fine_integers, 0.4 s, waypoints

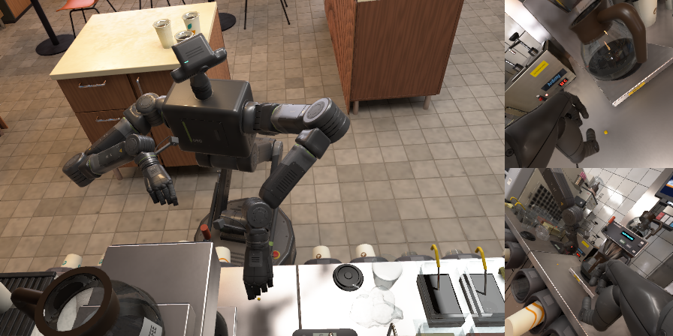R 414 13 168, 35 36 -87, 61 61 50, 12, tips 17 28 107, 18 66 108, 6 43 75, -10 40 66, -21 39 59. L 579 304 80, 0 0 -100, -98 -18 0, 11, tips 17 -29 106, 17 -65 108, 6 -43 74, -10 -40 66, -22 -39 60. Camera 1057 552 1071, -65 -27 -71, -27 96 -12
41392,1298,16815,10973,26390,7103,1154,1728,2806,10668,1760,6584,10764,605,4336,7476,-1003,4007,6579,-2102,3872,5930,57902,30384,8021,-24090,20154,-46,1073,1714,-2860,10620,1744,-6541,10761,608,-4324,7397,-990,-4020,6606,-2152,-3893,5954

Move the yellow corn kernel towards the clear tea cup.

41394,1341,16815,10973,26391,7099,1199,1731,2798,10670,1734,6582,10703,603,4328,7477,-1008,4010,6547,-2145,3872,5924,57594,30381,-413,-22986,21443,-14,1062,1710,-2842,10627,1729,-6597,10718,603,-4311,7391,-992,-4022,6620,-2121,-3876,6011
